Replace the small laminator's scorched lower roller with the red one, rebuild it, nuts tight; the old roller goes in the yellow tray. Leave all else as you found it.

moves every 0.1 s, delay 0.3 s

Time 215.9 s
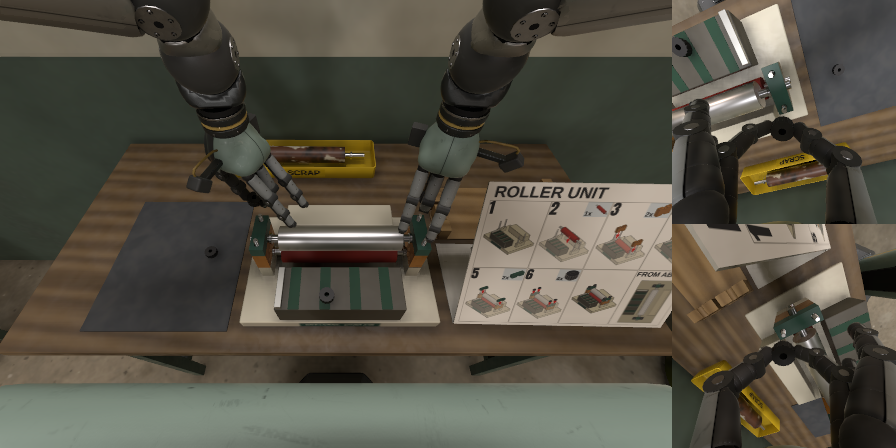C555 R544596325500600500460500408020t500480644i523578645m500517646r477578646e604499285 L468595325500600500409500540019t500518644i523413641m500481647r477413641e404504291 E500555

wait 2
R500508499 L499509499499500499500
R500517499 L498517500498500498500
R500519499 L498518500
R500515499 L499515500499500498500
R500510498e497503505 L500511499
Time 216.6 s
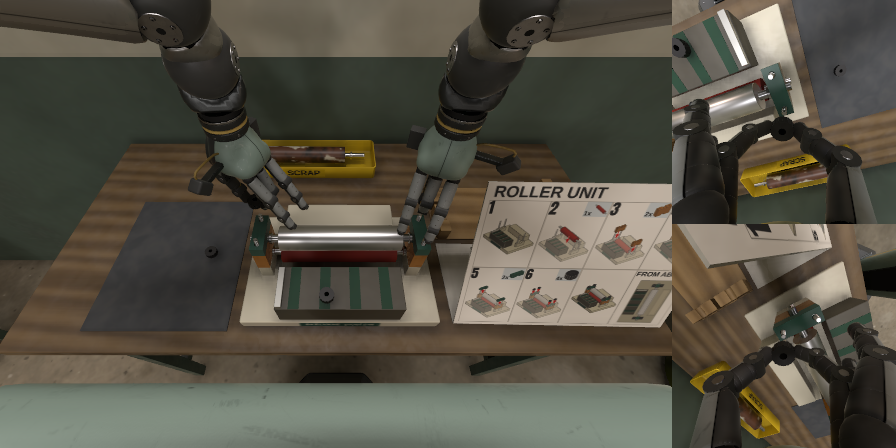C555 R544599325500600500460500408020t500480644i523578645m500517646r477578646e604500286 L467598325501600499409501540019t500518644i523413641m500481647r477413641e403505292 E500555

R500507498 L500507498
R500507498 L500506498
R500507499 L500506499
hold
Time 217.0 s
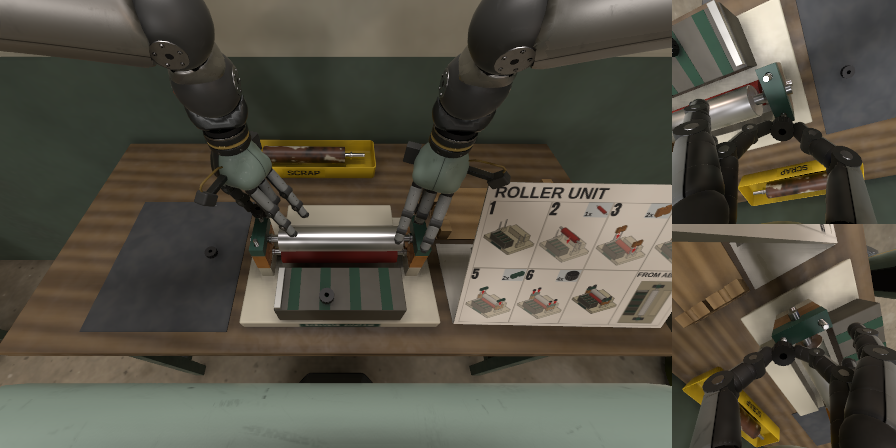C555 R544605325500600500460500408020t500480644i523578645m500517646r477578646e604503288 L467604325503600497409504540019t500518644i523413641m500481647r477413641e402509294 E500555

L500501499
hold
hold
R500503499 L500502499502500502500
